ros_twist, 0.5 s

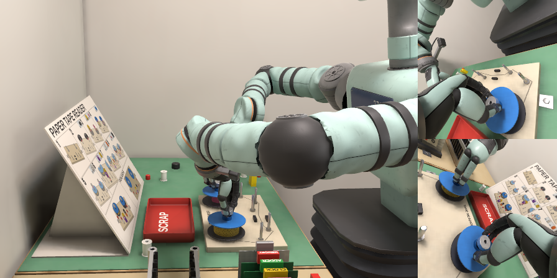R 409 -187 71, 0 0 -100, 86 51 0, 32, tips 12 17 105, 18 61 106, 3 62 105. L 413 -15 72, 1 -1 -100, 59 81 0, 14, tips 21 -27 103, 17 -56 105, 3 -51 104. Base. Camera 530 802 438, -9 -97 -25, -100 8 3

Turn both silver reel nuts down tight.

right_twist: {linear: {x: 0.000, y: 0.000, z: 0.000}, angular: {x: 0.00, y: 0.00, z: 0.00}}
right_gripper: {position: 0.032}
right_thumb: {thumb_x: 0.000, thumb_y: 0.000, thumb_z: 0.000}
right_index: {index_x: 0.000, index_y: 0.000, index_z: 0.000}
right_middle: {middle_x: 0.000, middle_y: 0.000, middle_z: 0.000}
left_twist: {linear: {x: 0.001, y: 0.001, z: 0.000}, angular: {x: 0.00, y: 0.01, z: -0.14}}
left_gripper: {position: 0.018}
left_thumb: {thumb_x: 0.013, thumb_y: 0.079, thumb_z: 0.048}
left_index: {index_x: 0.001, index_y: -0.067, index_z: 0.032}
left_middle: {middle_x: -0.002, middle_y: -0.027, middle_z: 0.012}
cmd_vel: {linear: {x: 0.000, y: 0.000}, angular: {z: 0.000}}
